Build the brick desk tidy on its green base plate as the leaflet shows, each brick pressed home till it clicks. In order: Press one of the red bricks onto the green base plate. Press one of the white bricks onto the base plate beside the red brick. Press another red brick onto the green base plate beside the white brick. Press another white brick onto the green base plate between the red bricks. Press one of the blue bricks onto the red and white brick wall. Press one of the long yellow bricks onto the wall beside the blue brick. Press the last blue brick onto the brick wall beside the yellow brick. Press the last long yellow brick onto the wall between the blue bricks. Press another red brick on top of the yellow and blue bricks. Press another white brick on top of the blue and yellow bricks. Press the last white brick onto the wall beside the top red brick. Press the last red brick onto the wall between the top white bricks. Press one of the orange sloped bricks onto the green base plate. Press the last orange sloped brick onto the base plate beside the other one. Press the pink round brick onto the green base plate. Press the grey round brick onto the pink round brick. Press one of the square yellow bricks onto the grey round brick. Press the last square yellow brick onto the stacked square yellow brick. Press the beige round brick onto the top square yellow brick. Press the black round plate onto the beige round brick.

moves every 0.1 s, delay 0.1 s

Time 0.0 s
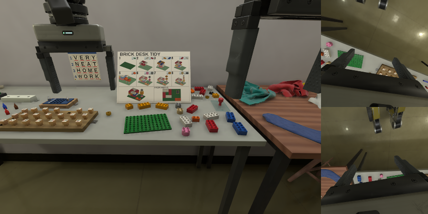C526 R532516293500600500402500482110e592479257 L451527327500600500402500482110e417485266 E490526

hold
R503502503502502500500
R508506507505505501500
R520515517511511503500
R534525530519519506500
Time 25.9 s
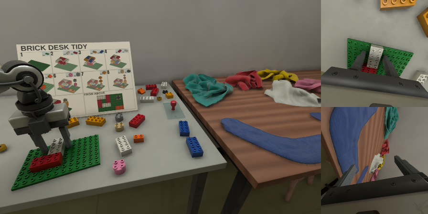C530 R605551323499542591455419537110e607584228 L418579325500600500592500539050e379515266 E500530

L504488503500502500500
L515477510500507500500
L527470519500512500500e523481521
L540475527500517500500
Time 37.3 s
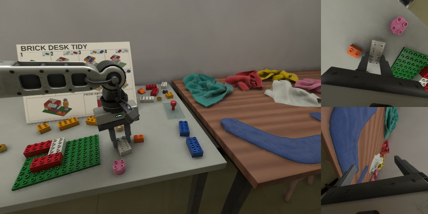C530 R605551323499542591455419537110e607584228 L464581333500600500413500451030e406518291 E500530

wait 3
L500497500
L499491500
L488480497500501500500
L471468491500502500500
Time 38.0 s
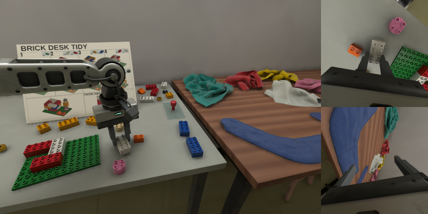C530 R605551323499542591455419537110e607584228 L463578332500600500413500451030e405517291 E500530

L453465486500502500500
L440474483500503500500e456494463
L433486480499504500500e454502458
L430495479499504500500e456510455
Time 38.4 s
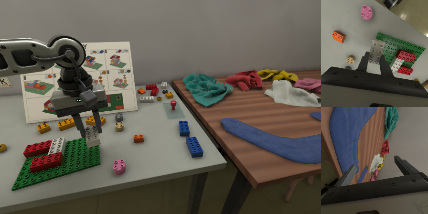C530 R605551323499542591455419537110e607584228 L442566326500600501411501455030e391514280 E500530

L431500480500504501500
L432504480500503501500
L443509483499503501500
L459515488
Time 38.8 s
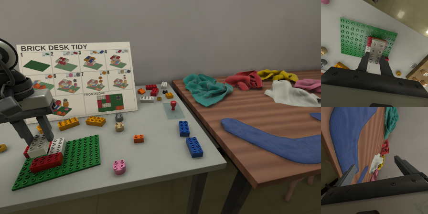C530 R605551323499542591455419537110e607584228 L414566317501600501409501459030e375520260 E500530

L477517494
L491513498500501500500
L498507500
L500503500
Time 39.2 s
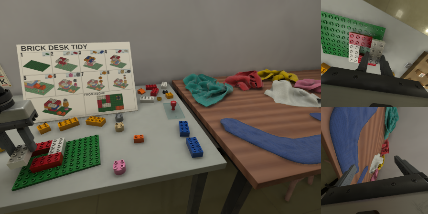C530 R605551323499542591455419537110e607584228 L406572315500600500408500461030e370525252 E500530

hold
hold
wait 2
L500504499
L499508499
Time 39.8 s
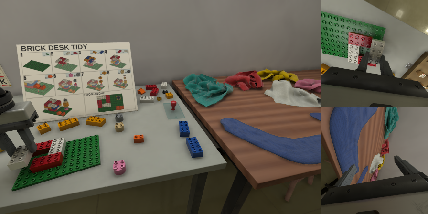C530 R605551323499542591455419537110e607584228 L405572315500600500408500461030e370525252 E500530

L499510500
L500510501
L501508501
L501506501
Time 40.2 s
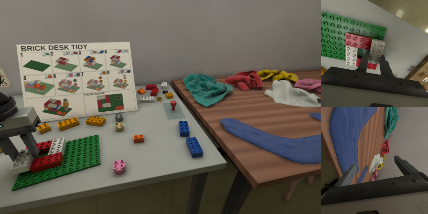C530 R605551323499542591455419537110e607584228 L405577315500600500408500461030e370526252 E500530

L500505501
L500505501
L500507500
L500510500501500501500
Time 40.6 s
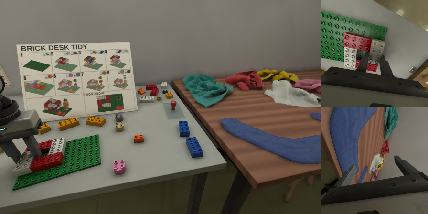C530 R605551323499542591455419537110e607584228 L405579315500600500408501461030e370527252 E500530

L500514500
L499517500501500500500
L499516500501500500500
L499516500501500500500
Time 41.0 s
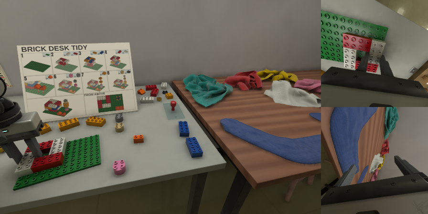C530 R604551323499542591455419537110e607584228 L405580316499600502408500461030e370527253 E500530

L499510500500500500500
L499505499498500499500
L499502499
L500500499
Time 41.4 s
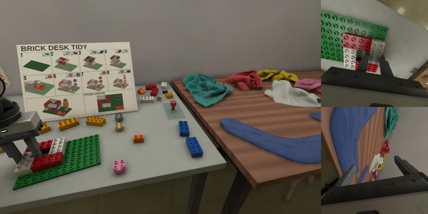C530 R604551323499542591455419537110e607584228 L405579316499600502408500461030e370527252 E500530

hold
hold
L500501499499500500520
hold
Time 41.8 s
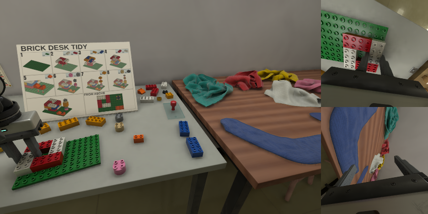C530 R605551323499542591455419537110e607584228 L406579315500600501408500461033e370527252 E500530

hold
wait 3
L500499500
L501494500e501496501
L505487501e502491502
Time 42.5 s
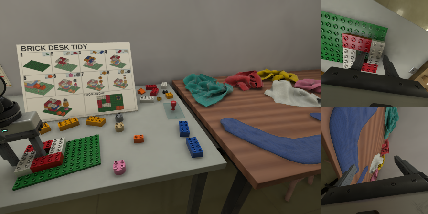C530 R605551323499542591455419537110e607584228 L406579315500600500408500461050e370527252 E500530

L520477503500501500500
L537470505500502500500
L553476506500504500500
L563487507500504500500
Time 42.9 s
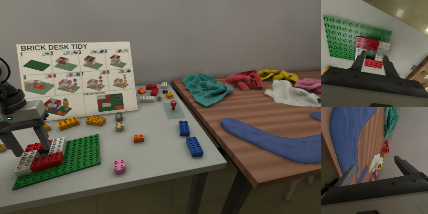C530 R605550323499542591455419537110e607584228 L414570316500600500407500463050e373522257 E500530

L567496507500504499500
L567499507500504499500e536484540
L567500507500504499500e541485539
L567501508500504500500e545488537
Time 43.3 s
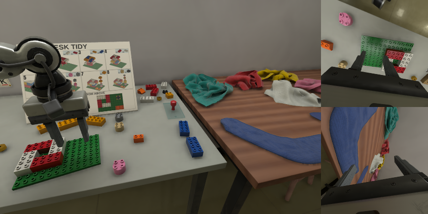C530 R605551323499542591455419537110e607584228 L441567319500600500405500468050e385515274 E500530

L567501508500504500500e549491534
L567500508500505499500e553493531
L567500507500505499500e554496526
L567501508501504499500e558498522
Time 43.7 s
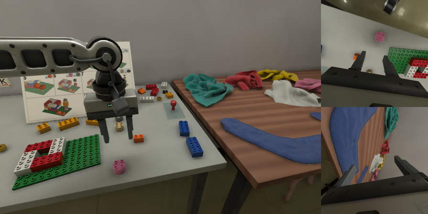C530 R604551323499542591455419537110e607584228 L470567323499600500403499475050e406510289 E500530

L567501508501504499500
L567502508500504499500
L566506508500504500500
L562511508501504500500
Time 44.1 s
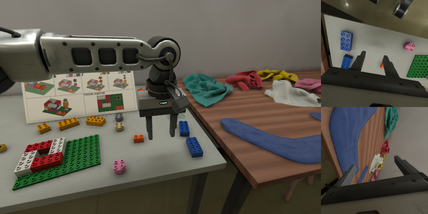C530 R605551323499542591455419537110e607584228 L498567326500600499402500480050e433511298 E500530

L547514506501503499500
L530515505501502499500
L513511504
L504506502
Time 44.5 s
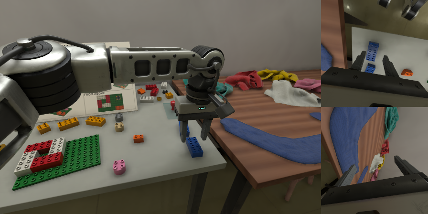C530 R605551323499542591455419537110e607584228 L519573328500600500401500485050e454516298 E500530

hold
L499501501
hold
hold
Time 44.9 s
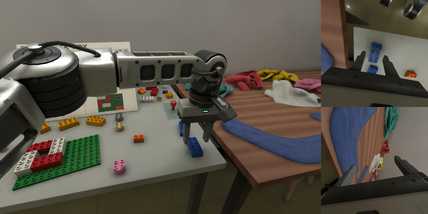C530 R605551323499542591455419537110e607584228 L520574329500600500401500485050e455517298 E500530

L500509501
L499516501
L499517501
L500511501
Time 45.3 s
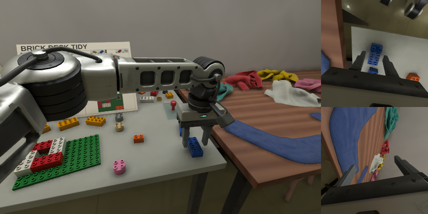C530 R605551323499542591455419537110e607584228 L520579329500600500401500485050e455519299 E500530

L500506500
hold
hold
L500500500
L500500500500500500460
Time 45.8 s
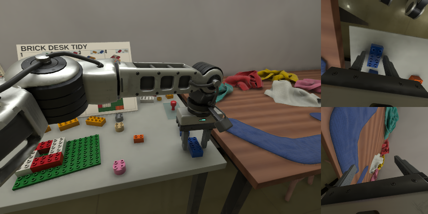C530 R605551323499542591455419537110e607584228 L520581329500600500401500485050e454520299 E500530

L500500500500500500460
L500500500500500500460
L500500500500500500490
L500500500500500500490
L500500500500500500490
L500499500
L499494500
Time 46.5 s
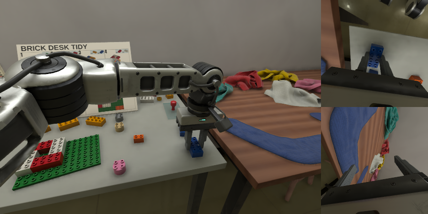C530 R605551323499542591455419537110e607584228 L520581329500600500401500485030e454520299 E500530

L495487500
L480474498500499500500
L463464497499498500500e462475498
L446468496499497500500
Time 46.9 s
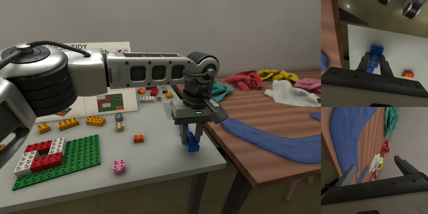C530 R604551323499542591455419537110e607584228 L514573329500600501401500484030e450517299 E500530

L436480495499496500500
L432491495500496500500
L432497495500496501500
L432501495499495501500e441500481
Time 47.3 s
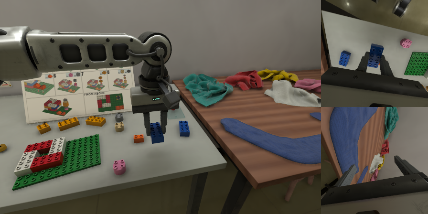C530 R605551323499542591455419537110e607584228 L487565327501600501402501479030e425510296 E500530

L431501495499495501500e443501476
L431501494499496501500e445505472
L431501495499496501500e449508469
L431501495500496500500e453510466
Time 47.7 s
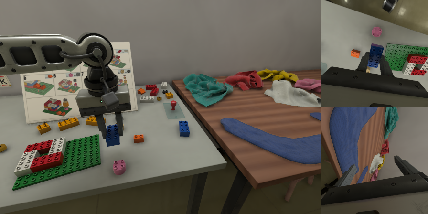C530 R605551323499542591455419537110e607584228 L459565324500600500404500473030e401511286 E500530

L431500495500496500500e458510464
L432501495500495501500
L432502495499495501500
L433505495499496501500
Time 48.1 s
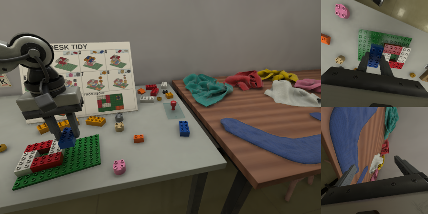C530 R605551323499542591455419537110e607584228 L430565321501600500406501466030e382516270 E500530

L436509496500496501500
L452512497500497501500
L469513498
L486510499500499501500
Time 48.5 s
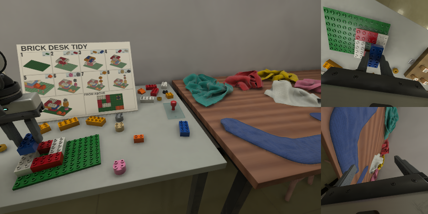C530 R605551323499542591455419537110e607584228 L406569320500600500408500462030e373523257 E500530

L496506500
hold
hold
L500500500
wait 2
L500502501
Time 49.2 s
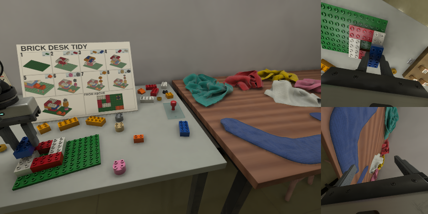C530 R605551323499542591455419537110e607584228 L404572319500600500408500461030e372524255 E500530

L499505501
L499506501
L500505500
L500507500
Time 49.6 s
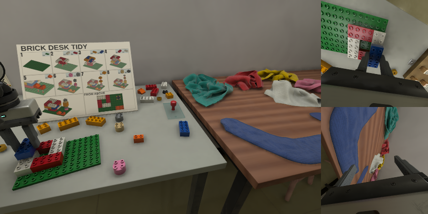C530 R605551323499542591455419537110e607584228 L404573320500600500408500461030e372525256 E500530

L500510500
L500515500
L500518500
L500516499
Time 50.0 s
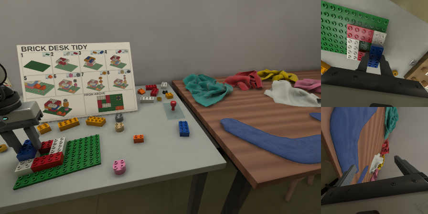C530 R604551323499542591455419537110e607584228 L404575320500600501408500461030e371525256 E500530

hold
L499511499e500499499
L499505499
L500502499
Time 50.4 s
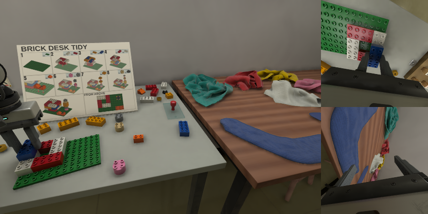C530 R604551323499542591455419537110e607584228 L404574320500600501408500461030e371524256 E500530

L500501499
hold
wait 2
L500501500499499500520
hold
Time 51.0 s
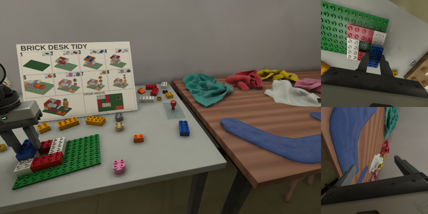C530 R605550323499542591455419537110e607584228 L404574320500600501408500461030e371524255 E500530

hold
hold
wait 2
L500496500
L500491501
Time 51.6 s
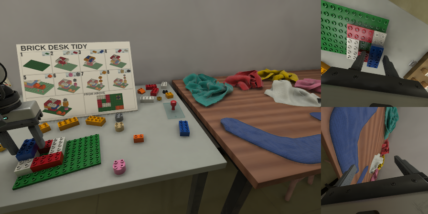C530 R605550323499542591455419537110e607584228 L404574320500600500408500460050e372524256 E500530

L501482505500493500500
L502472513500482500500
L503471520500472500500
L504481525500464500500
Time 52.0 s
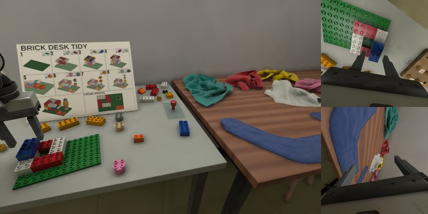C530 R605550323499542591455419537110e607584228 L404567322500600500414500449050e373521258 E500530

L505491528501460500500
L505498529501459500500e516490522
L505500529500458500500e518490522
L505500529500458500500
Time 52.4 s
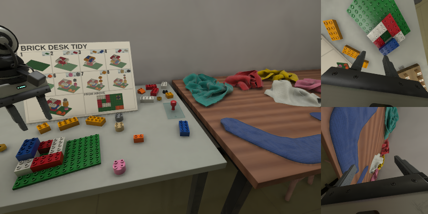C530 R605551323499542591455419537110e607584228 L406562335500600500461500408050e381516270 E500530

L505502529500458500500
L505505529501459500500
L505510529501459501500
L504517528500459501500
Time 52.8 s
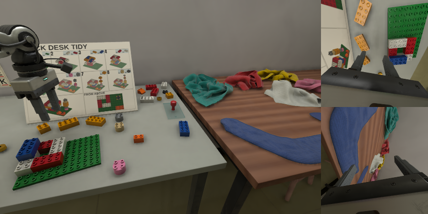C530 R604551323499542591455419537110e607584228 L408563346501600500514500401050e388515277 E500530

L504522524500466500500
L503524516501476500500
L501519509501486500500
L500511504
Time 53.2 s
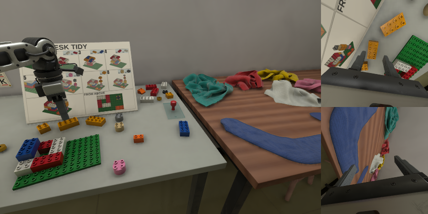C530 R605551323499542591455419537110e607584228 L410571356500600499560499420050e396519285 E500530

L500505501
hold
hold
hold
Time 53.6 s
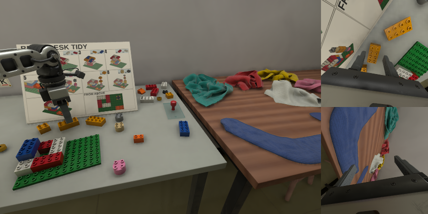C530 R605551323499542591455419537110e607584228 L410574357500600500563500423050e396520286 E500530

L498501500
L496504500
L497509500
L499514500
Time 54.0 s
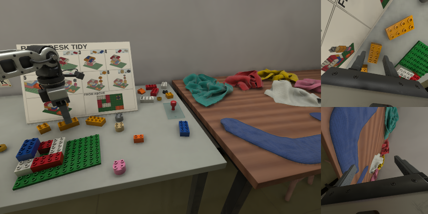C530 R605551323499542591455419537110e607584228 L409576357500600500563500423050e396521286 E500530

L500514500
L500511500
L500506500
hold
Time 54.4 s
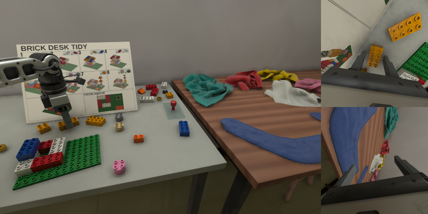C530 R605551323499542591455419537110e607584228 L409581357500600500563500423050e395523286 E500530

hold
hold
L501500500500500500460
L501500500500500500460
L500500500500500500460
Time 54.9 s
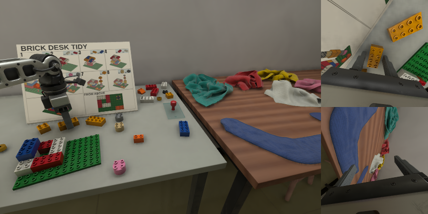C530 R605551323499542591455419537110e607584228 L409581357500600500563500423033e395523286 E500530

L500500500500500500490
L500500500500500500490
L500500500500500500490
L500495499
L500488498e500491498
L502475489500503500500
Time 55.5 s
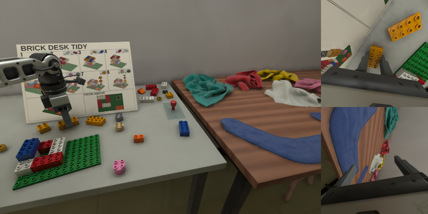C530 R605551323499542591455419537110e607584228 L409580357500600500563500423030e395523286 E500530

L505462472500508500500
L507463454500513500500
L509477442500517500500
L508493445499516500500
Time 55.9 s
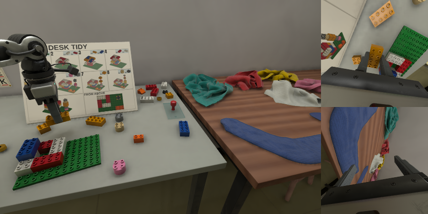C530 R605551323499542591455419537110e607584228 L411566343500600501552501415030e388516277 E500530

L506502459499511500500
L504506477499506500500
L501506491499503500500
L500505498
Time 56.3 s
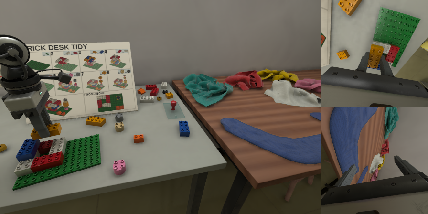C530 R605551323499542591455419537110e607584228 L414567328500600501539501408030e378517265 E500530

hold
hold
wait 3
L501504501500499500500
L501508501
